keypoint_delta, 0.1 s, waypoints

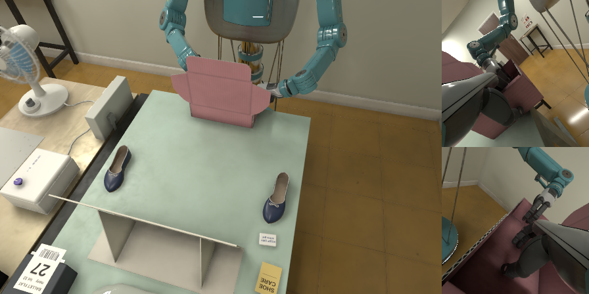R -18 832 914, 3 100 4, 96 -1 -28, 50, tips 15 14 124, 21 79 125, 4 79 125. L 125 822 881, -27 96 8, 92 28 -27, 11, tips 15 -37 121, 20 -62 124, 4 -63 123. Base. Camera 850, -2 78 63, 100 3 0

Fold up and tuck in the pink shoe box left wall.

R499510500496500504504501501t499500500i500501500m500507502 L505503498480495506501500500t501486496i500514495m500508498 B500500500
